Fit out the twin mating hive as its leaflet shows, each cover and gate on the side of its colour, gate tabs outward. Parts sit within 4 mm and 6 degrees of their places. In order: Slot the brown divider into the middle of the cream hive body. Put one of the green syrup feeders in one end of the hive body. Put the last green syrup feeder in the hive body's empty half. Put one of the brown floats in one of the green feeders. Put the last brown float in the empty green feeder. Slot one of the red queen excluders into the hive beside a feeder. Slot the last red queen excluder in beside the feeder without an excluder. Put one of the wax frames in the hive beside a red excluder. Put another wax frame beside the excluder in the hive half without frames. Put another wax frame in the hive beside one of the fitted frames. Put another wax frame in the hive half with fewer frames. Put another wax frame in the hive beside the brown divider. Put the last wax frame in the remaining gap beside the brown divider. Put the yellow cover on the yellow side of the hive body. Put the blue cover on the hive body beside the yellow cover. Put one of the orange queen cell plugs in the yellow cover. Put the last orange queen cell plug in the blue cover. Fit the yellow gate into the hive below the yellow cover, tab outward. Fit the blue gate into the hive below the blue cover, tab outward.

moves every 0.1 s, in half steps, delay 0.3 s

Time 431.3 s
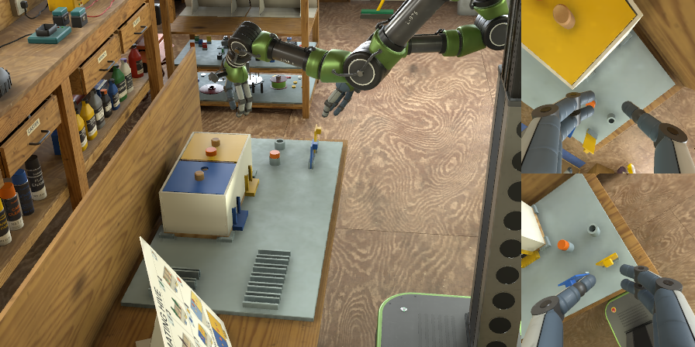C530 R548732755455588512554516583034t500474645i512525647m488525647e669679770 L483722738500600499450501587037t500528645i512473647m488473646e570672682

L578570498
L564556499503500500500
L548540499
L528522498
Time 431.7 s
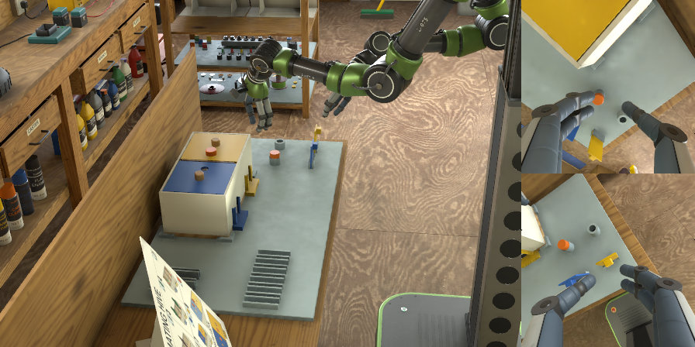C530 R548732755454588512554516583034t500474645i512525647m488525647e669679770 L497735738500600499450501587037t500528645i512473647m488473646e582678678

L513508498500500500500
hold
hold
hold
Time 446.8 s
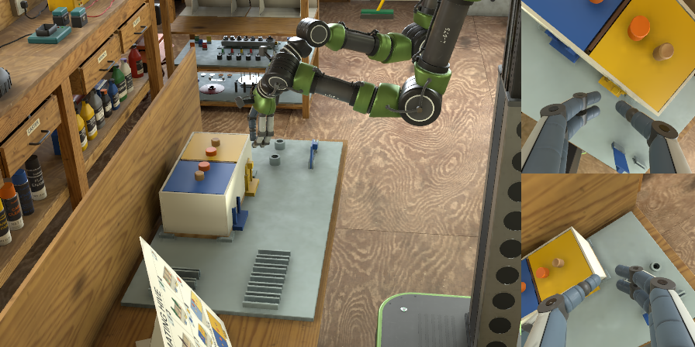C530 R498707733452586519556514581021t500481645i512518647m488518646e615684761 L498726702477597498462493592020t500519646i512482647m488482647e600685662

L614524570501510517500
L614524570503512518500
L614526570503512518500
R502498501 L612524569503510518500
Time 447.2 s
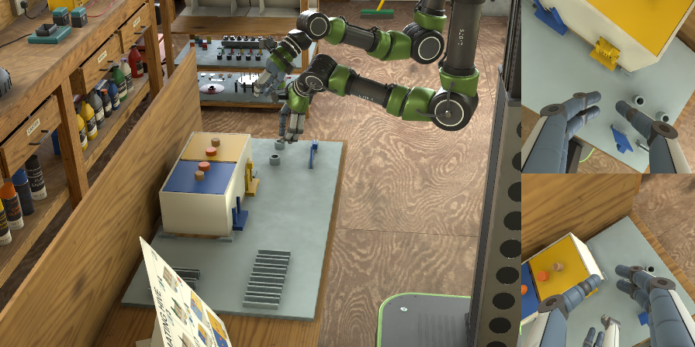C530 R498706735452586519557513581021t500481645i512518647m488519647e614684761 L518730715466594500469489594020t500519646i512482647m488482647e618686656

L606522564503510515500
L587518552502508513500
L564514539502508510500
L537508524
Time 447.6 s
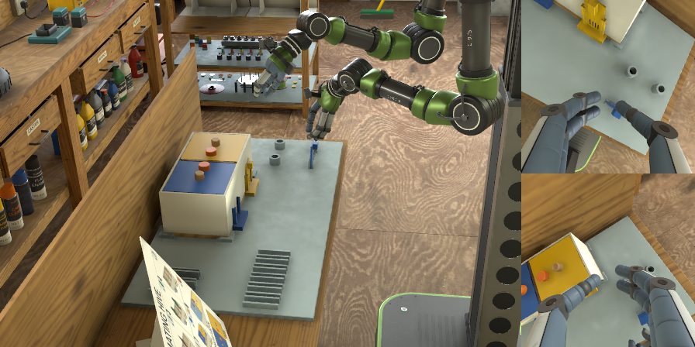C530 R498706735452586519557513581021t500481645i512518647m488519647e614684761 L537734727456590503476485596020t500519646i512482647m488482647e625685646

hold
hold
L503500500
hold
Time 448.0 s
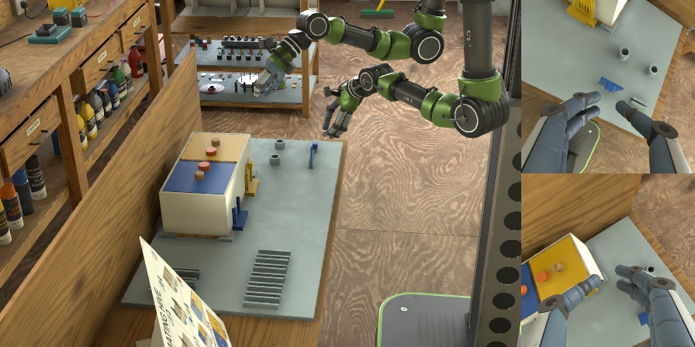C530 R498706735452586519557513581021t500481645i512518647m488519647e614684761 L545736732452588505480484597020t500519646i512482647m488482647e625684642

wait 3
L503500500
hold
hold
L494516500500498503500
L486532501
L476550501500498503500
L472556502502498501500
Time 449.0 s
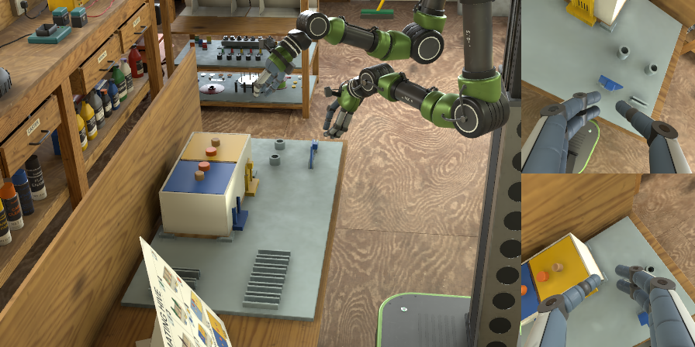C530 R498706735452586519557513581021t500481645i512518647m488519647e614684761 L545736732452588505480483597020t500519646i512482647m488482647e625684642

L475550502
L482538500
L490520499
hold
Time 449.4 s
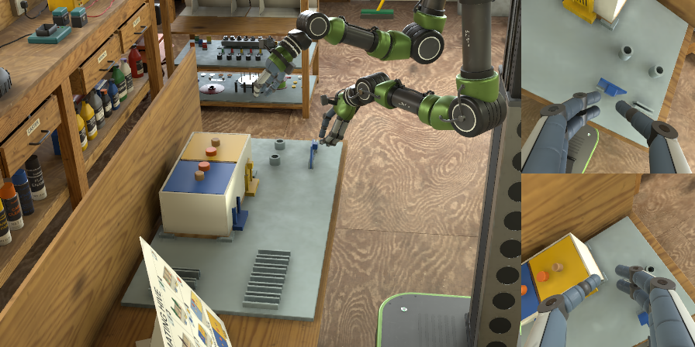C530 R498706735452586519557513581021t500481645i512518647m488519647e614684761 L541745733451587505479483596020t500519646i512482647m488482647e624685646

hold
hold
L502500501499500502500t500494500i500505500m500506500
hold
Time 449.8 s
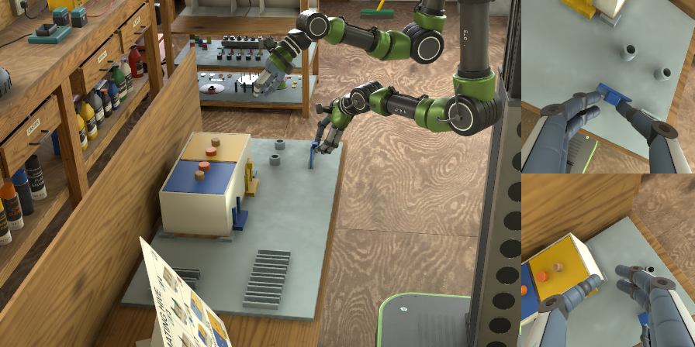C530 R498706735452586519557513581021t500481645i512518647m488519647e614684761 L539749733451587505479483596020t500519646i512482647m488482647e623685647

L500500503t500494500i500505500m500506500
Lt500498499i500501499m500501499
Lt500494497i500505498m500504498
Lt500489495i500509497m500507497
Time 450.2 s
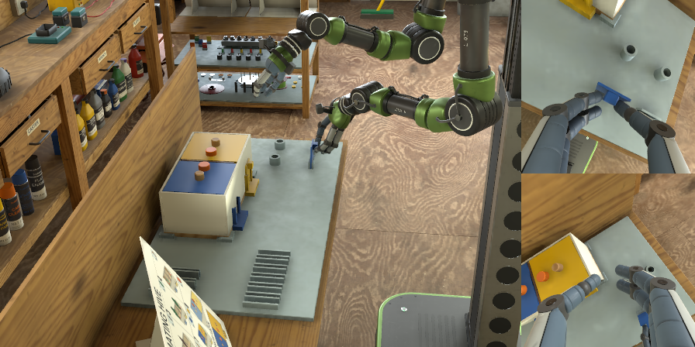C530 R498706735452586519557513581021t500481645i512518647m488519647e614684761 L539749733451587505479483596013t500515646i512484647m488486647e623685647

L501500498t500487494i500512495m500509496
L501498498i500513495
L503482500t500488495i500514495m500505498
L500466494i500515495
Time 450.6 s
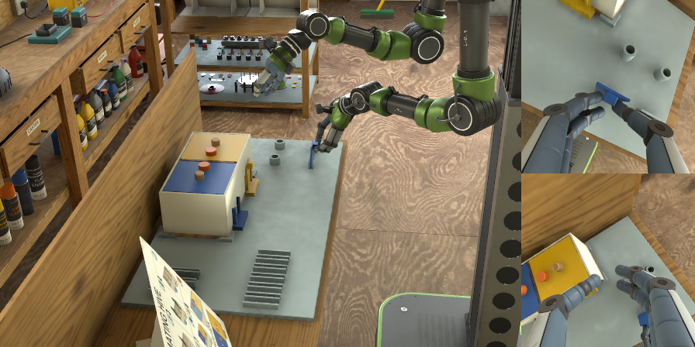C530 R498706735452586519557513581021t500481645i512518647m488519647e614684761 L538749733451587505479483596007t500512645i512484647m488492645e623685647

L484458473t500489496
L464462446503500500500i500516494
L445470419504500501500
L435476403506498502500t500491497i500515495m500500501
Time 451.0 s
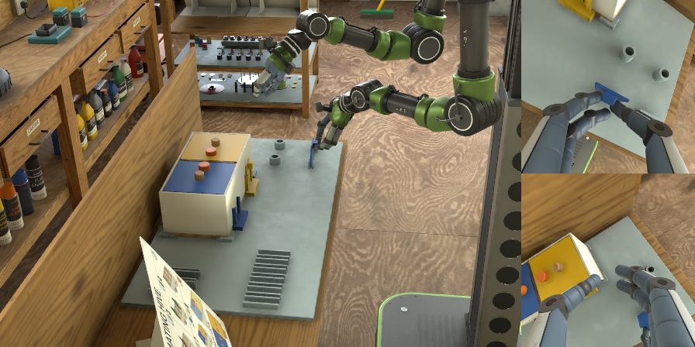C530 R498706735452586519557513581021t500481645i512518647m488519647e614684761 L538746732451587505479483596003t500511644i512483647m488498642e624685647

L430480396507498504500
L429480395507498504500t500493497i500513495m500499501
L429480395506498502500t500494498m500498501
L429480395506498502500t500496498i500512496m500497501
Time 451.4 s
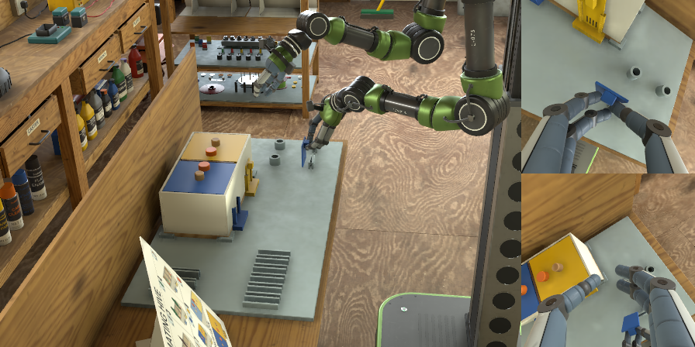C530 R498706735452586519557513581021t500481645i512518647m488519647e614684761 L529741718451587507479480596003t500510644i512483647m488498643e630684648

L429480395506498502500t500497499i500511496m500497501
L429480395506498502500m500497501
L430480394507498501500i500512496
L430480394
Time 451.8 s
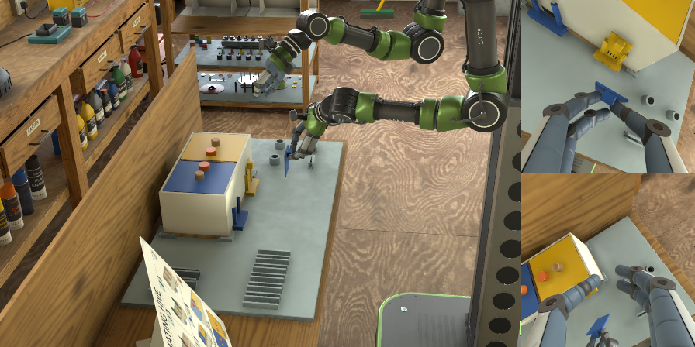C530 R498706735452586519557513581021t500481645i512518647m488519647e614684761 L516737699450586511478475594005t500511645i512483647m488496644e630685654

L430480394504498501500t500494498i500512496m500501500
L430480396504498501500
L432480401507498501500
L437482404
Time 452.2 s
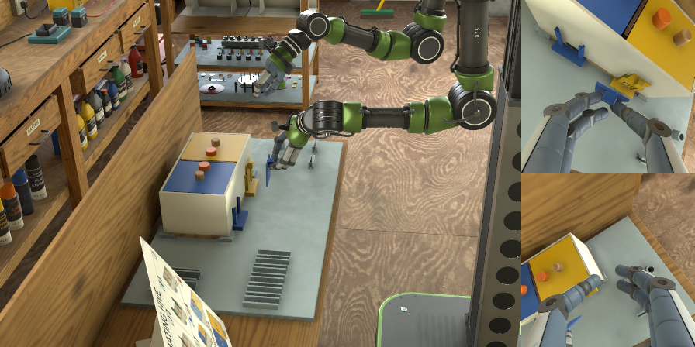C530 R498706735452586519557513581021t500481645i512518647m488519647e614684761 L503734680449585514478471593006t500512645i512484647m488494644e620686658

L448484422504498501500t500495498i500510497m500499500
L463488442
L482492469
L493494486i500510496
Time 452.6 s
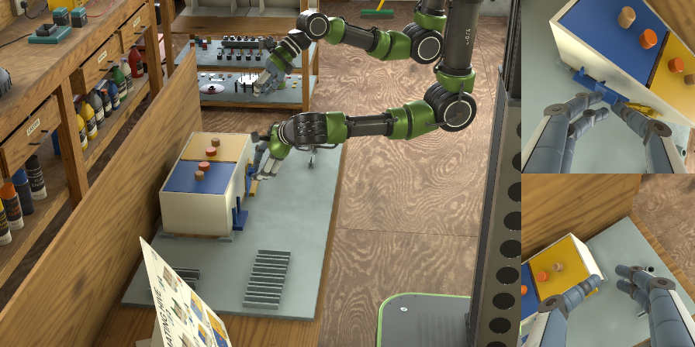C530 R498706735452586519557513581021t500481645i512518647m488519647e614684761 L491731662448584517477467592006t500512645i512484647m488495644e607686656

hold
hold
hold
hold
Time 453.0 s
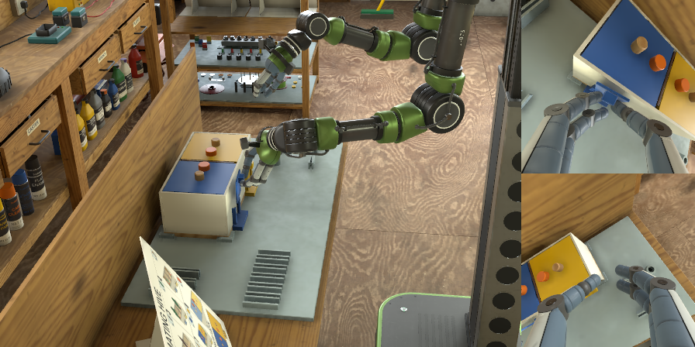C530 R498706735452586519557513581021t500481645i512518647m488519647e614684761 L487730656448584518477466591006t500513645i512484647m488494644e603686655

Lt500494498i500511496
hold
L503498503
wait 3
L498502506504506498500
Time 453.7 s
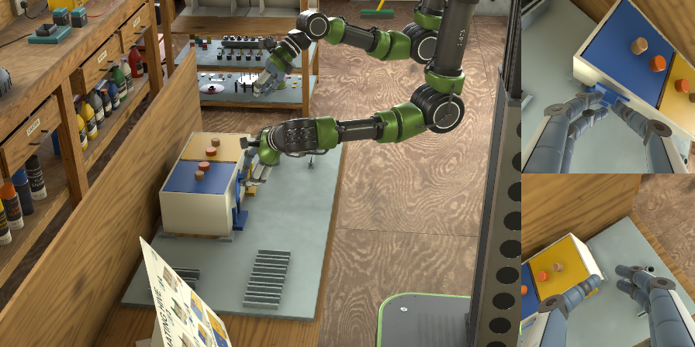C530 R498706735452586519557513581021t500481645i512518647m488519647e614684761 L487730657448584517477466591006t500513645i512485647m488494644e603686655

L494504508507510498500
L488508508507510498500
L486510507
L489514504
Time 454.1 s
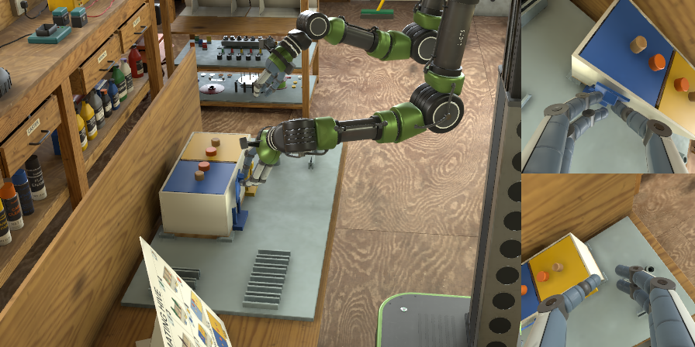C530 R498706735452586519557513581021t500481645i512518647m488519647e614684761 L486730657449584520479465591006t500513645i512485647m488494644e601685654

L496518502
L500514497500496500500
L499506492498492499500
L500500497493490499500
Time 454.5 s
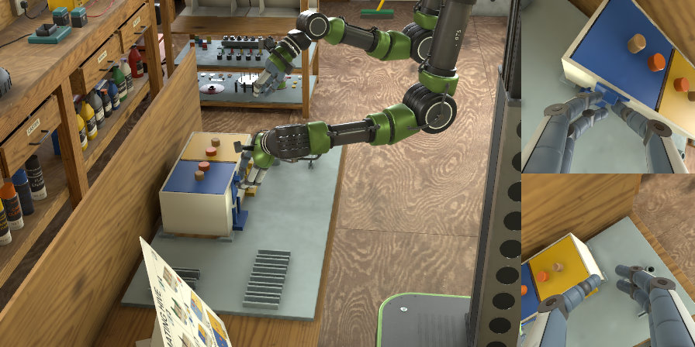C530 R498706735452586519557513581021t500481645i512518647m488519647e614684761 L484733658450584523481463591006t500513645i512485647m488494644e598685653

L502500504486490501500
L504504514479492503500
L506506518478496505500
L504508517479502500500
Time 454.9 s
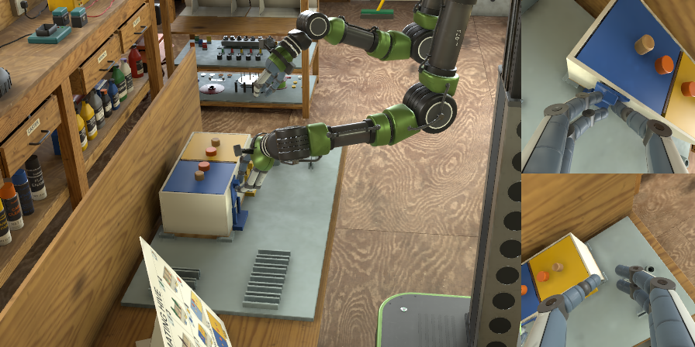C530 R498706735452586519557513581021t500481645i512518647m488519647e614684761 L484734657450585518476467591006t500513645i512485647m488494644e599685654

L501512514481506497500
L500520513485506496500
L501528511490504494500
L502534507494502495500
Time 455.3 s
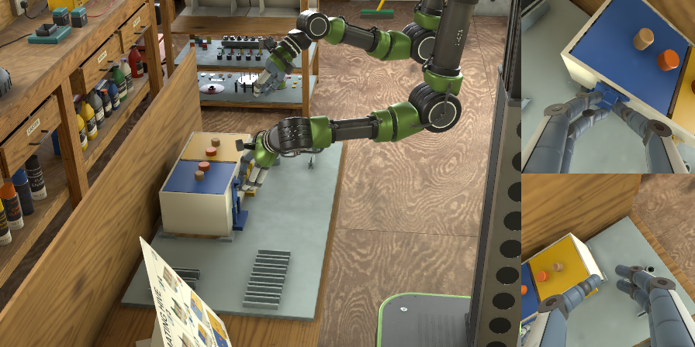C530 R498706735452586519557513581021t500481645i512518647m488519647e614684761 L484736660449586506476479595006t500513645i512485647m488494644e601685656

L502534504
L503532503
L503524503
L503514503
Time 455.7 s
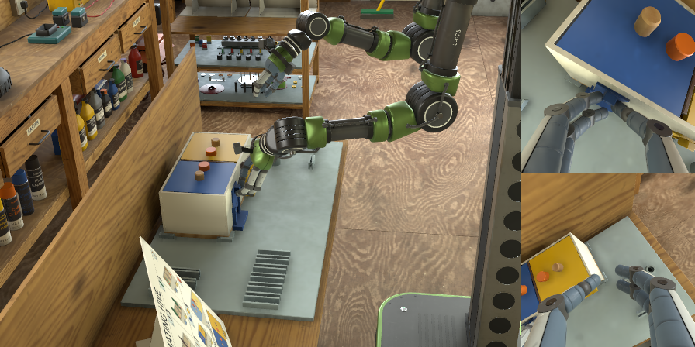C530 R498706735452586519557513581021t500481645i512518647m488519647e614684761 L484742661452588503477484596006t500513645i512485647m488494644e600685656

hold
hold
hold
Lt500496499i500508497
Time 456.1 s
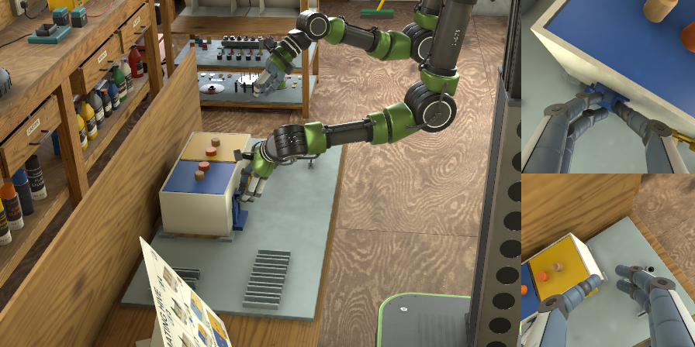C530 R498706735452586519557513581021t500481645i512518647m488519647e614684761 L484745661452588503477484596006t500513645i512485647m488494644e599685656

Lt500499500i500503499
Lt500501500i500499500m500499500
L503498500t500502500i500498500m500498500
L515490497t500503500i500497500m500496500
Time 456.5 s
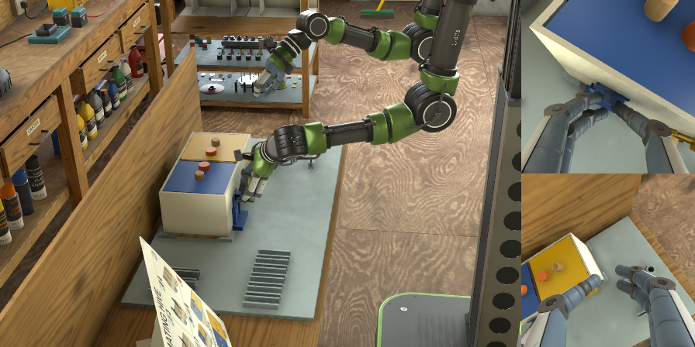C530 R498706735452586519557513581021t500481645i512518647m488519647e614684761 L484746661452588503477484596007t500513646i512484647m488494644e599685656

L528476495t500504500i500496500m500495501
L534454494t500505500m500492502
L536432494i500500499m500492502
L545418493
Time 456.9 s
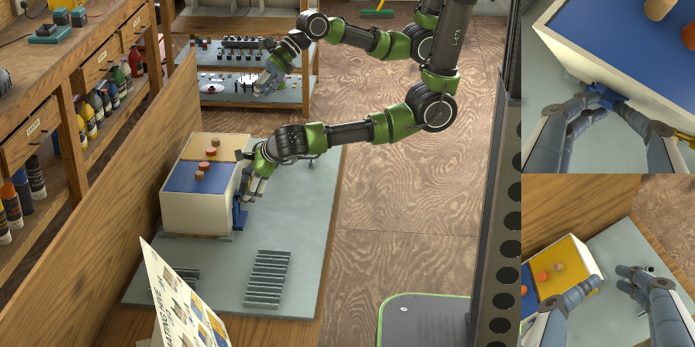C530 R497706735452586519557513581021t500481645i512518647m488519647e614684761 L486744661452588503477484596013t500516646i512481647m488491644e601686656

L557412491i500502500m500496501
L564412489i500501500
L566418487
L556434490
